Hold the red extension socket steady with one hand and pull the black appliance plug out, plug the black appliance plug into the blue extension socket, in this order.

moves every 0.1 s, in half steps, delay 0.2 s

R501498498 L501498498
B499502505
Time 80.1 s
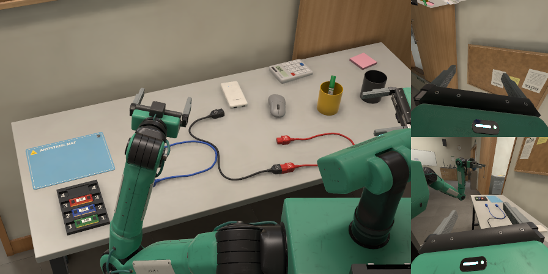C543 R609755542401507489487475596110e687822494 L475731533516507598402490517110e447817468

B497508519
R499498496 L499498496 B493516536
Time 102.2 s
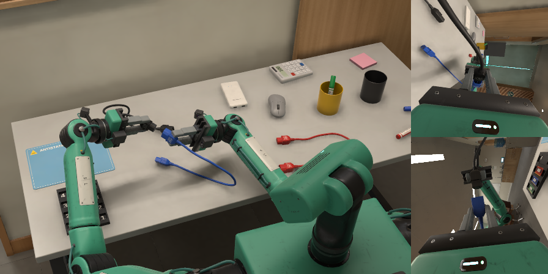C543 R475787550419472449467594501028e574819505 L457780561581528551533406499027e431810453

hold
hold
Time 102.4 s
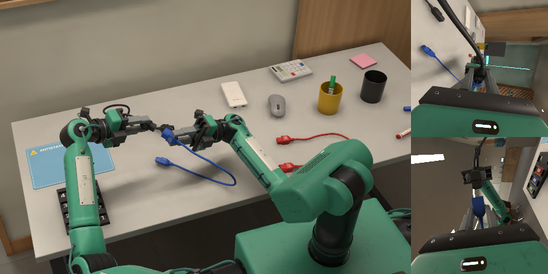C543 R475787550419472449467594501028e574819505 L457780561581528551533406499027e431809453

hold
hold
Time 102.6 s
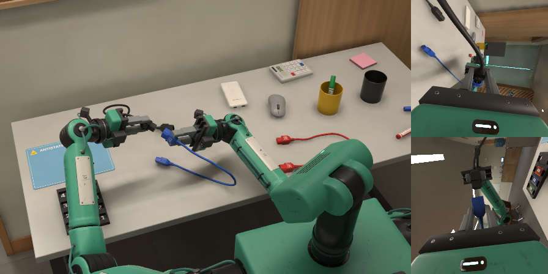C543 R475787550419472449467594501028e574819505 L457780561581528551533406499027e431809453

hold
hold
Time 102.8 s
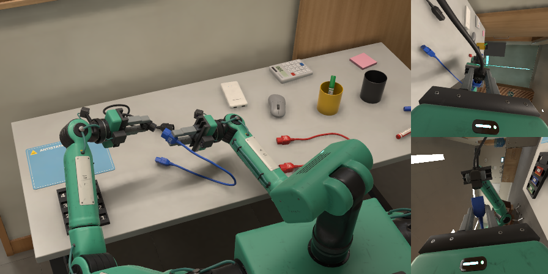C543 R475787550419472449467594501028e574819505 L457780561581528551533406499027e431809453

L512498495
L519500493499500502500
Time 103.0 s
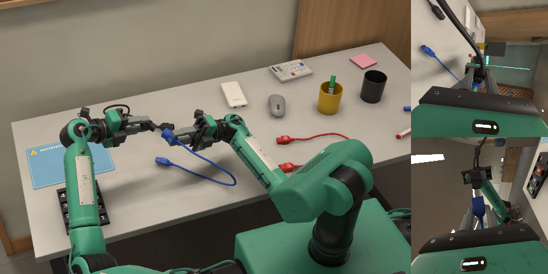C543 R475787550419472449467594501028e574819505 L457780561581528551533406499027e431809453

L523500492
L521500492501500502500
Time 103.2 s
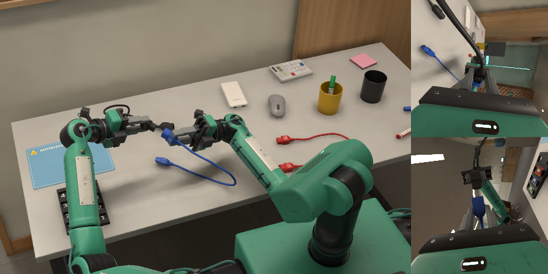C543 R475787550419472449467594501028e574819505 L459780560581528551534406499027e431810453

L517502492
L512502493
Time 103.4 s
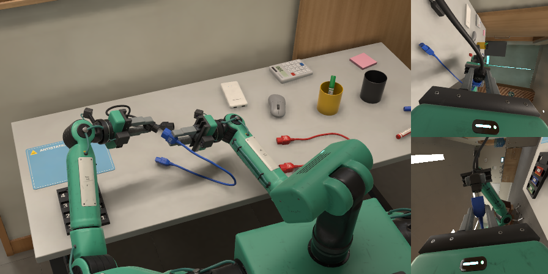C543 R475787550419472449467594501028e574819505 L461780560581529551534406499027e431811452

hold
L505498497
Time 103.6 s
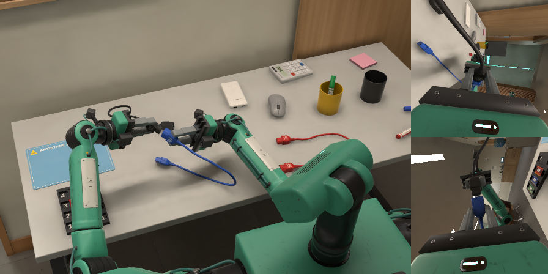C543 R475787550419472449467594501028e574819505 L462781559581529551535406499027e431812451

hold
hold
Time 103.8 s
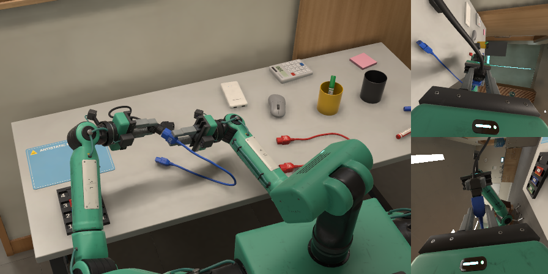C543 R475787550419472449467594501028e574819505 L463781559581529551535406499027e431812451

hold
hold
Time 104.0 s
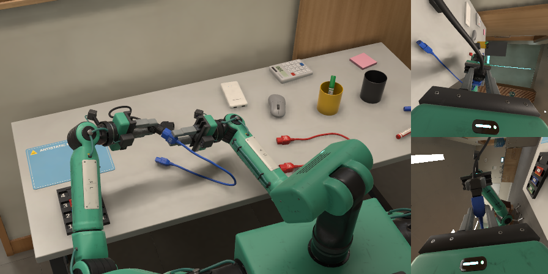C543 R475787550419472449467594501028e574819505 L463781559581529551535406499027e431812451

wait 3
L505498497
L507498498
L507500498502500501500
L507500496
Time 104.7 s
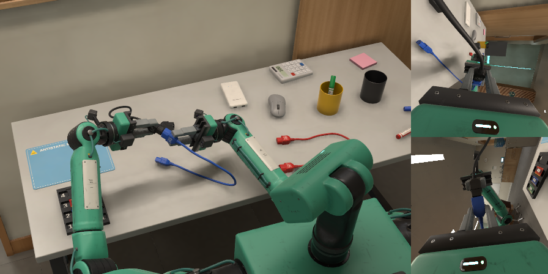C543 R475787550419472449467594501028e574819505 L463781559581529551535406499027e431812451

L510500495
L510498495
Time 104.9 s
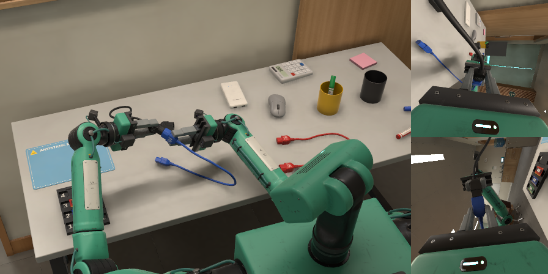C543 R475787550419472449467594501028e574819505 L464781559581529551535406498027e432813451

L512500493
L514502494
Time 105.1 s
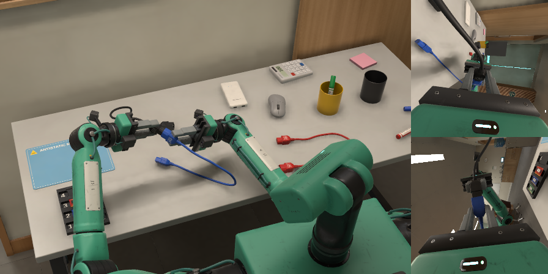C543 R475787550419472449467594501028e574819505 L464781558581529552535406498027e432813451

L514502494
L515502492
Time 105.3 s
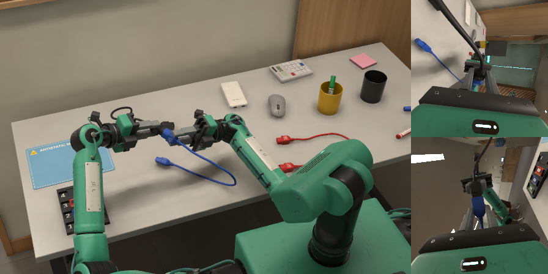C543 R475787550419472449467594501028e574819505 L465782558580529552535406498027e432814450

L514502494
L512500495
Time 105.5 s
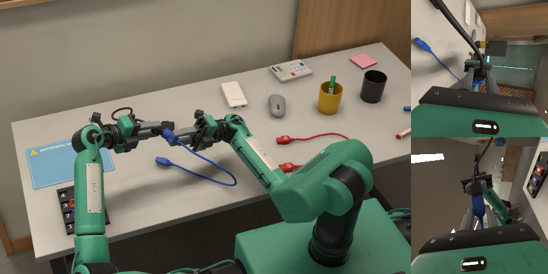C543 R475787550419472448467594501028e574819505 L466782557580529552535406498027e432814449

hold
hold
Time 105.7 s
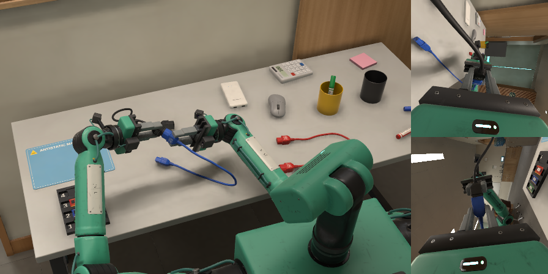C543 R475787550419472448467594501028e574819505 L466782557580529552535406498027e432814449

hold
L514502496
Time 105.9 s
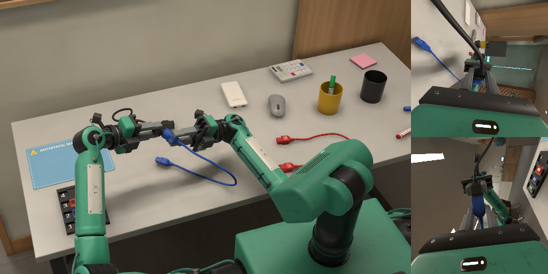C543 R476787550419472448467594501028e574819505 L466782557580529552535406498027e432814449

L519504493
L523504492
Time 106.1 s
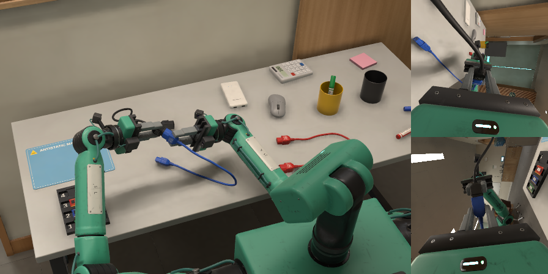C543 R476787550419472448467594501028e574819505 L466782557580529553535406498027e432814449

L525504493
L527506493
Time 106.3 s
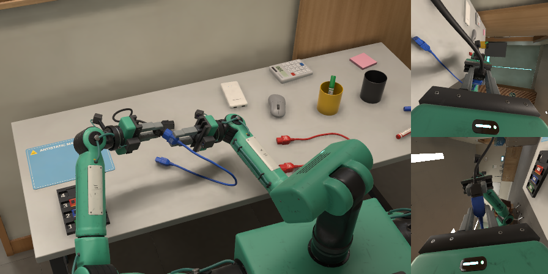C543 R476787550419472448467594501028e575819505 L467782557580529553535406498027e432815449

L529508492
L529508492
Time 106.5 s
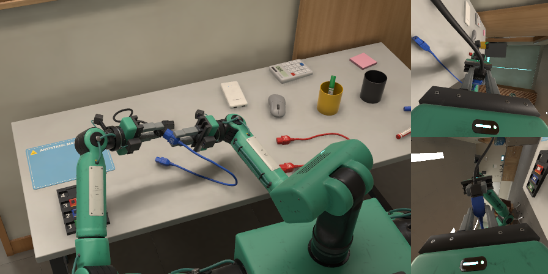C543 R476787550420472448467594501028e575819505 L468783557579529554535406498027e432815448

L529506492
hold
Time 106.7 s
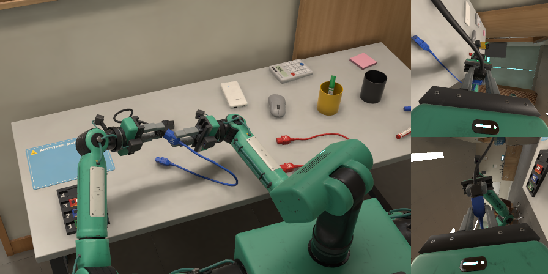C543 R477788550420472447467594501028e575820505 L468783557579529554535406498027e432816448

L524504495
hold
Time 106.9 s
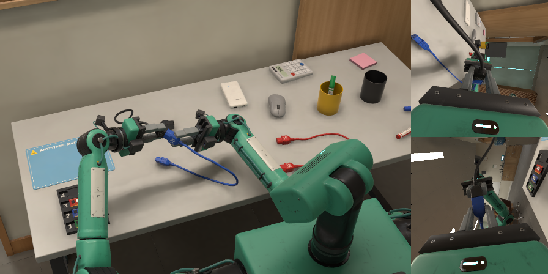C543 R477788550420472448467594501028e575819505 L469783556579529554535406498027e432816448

hold
L514500496
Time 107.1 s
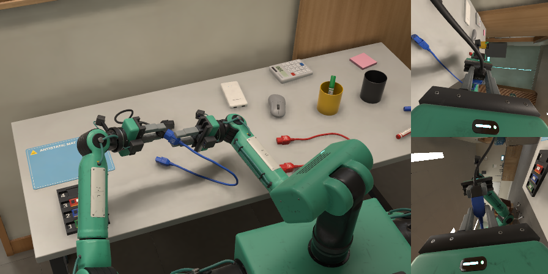C543 R477788550420472448467594501028e575819505 L469783557579529554535406498027e432816448

L504498499
L498496501
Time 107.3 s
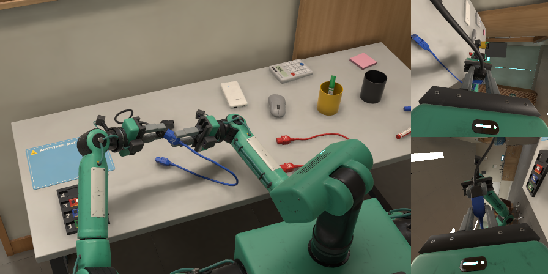C543 R477788550420472448467594501028e575819505 L469783557579529553535406498027e432816448

L495494503
L493494502
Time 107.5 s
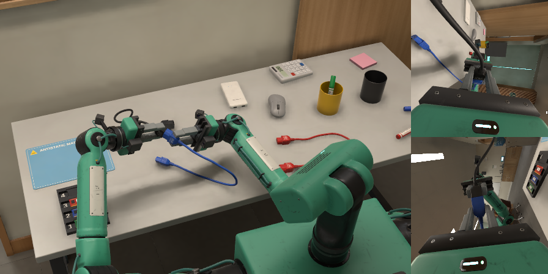C543 R475787550419472449467594501028e574819505 L468783557580529552535406498027e432815449

L494494500
L496494501
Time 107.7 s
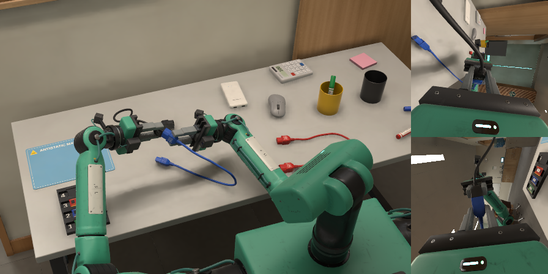C543 R475787551418472450467594501028e574819505 L467782557581529551535406498027e432814450

hold
hold
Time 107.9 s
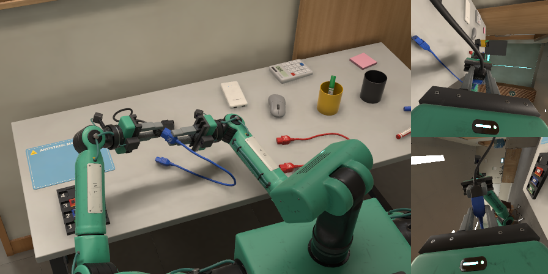C543 R475787551418472450467594501028e574819505 L467782557581529551535406498027e432814450

hold
hold
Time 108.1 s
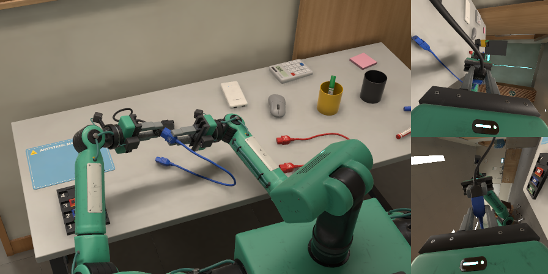C543 R475787551418472450467594501028e574819505 L467782557581529551535406498027e432814450

hold
hold
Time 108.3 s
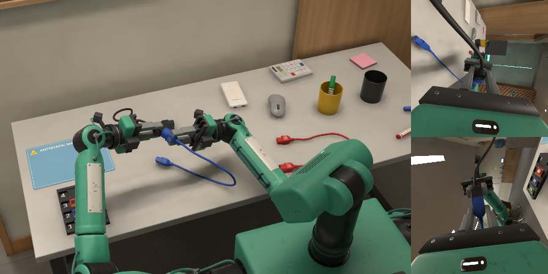C543 R475787551418472450467594501028e574819505 L467782557581529551535406498027e432814450

L498496499
L502498499
R507500496500498500529 L506500495
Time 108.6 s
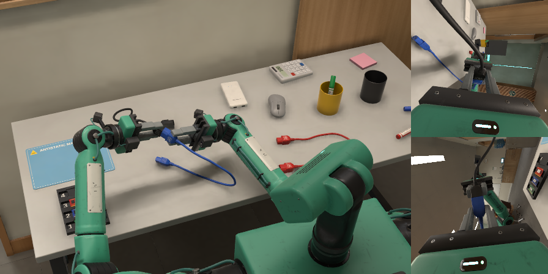C543 R475787551418472450467594501028e574819505 L467782557581529551535406498027e432814450

hold
L505498497
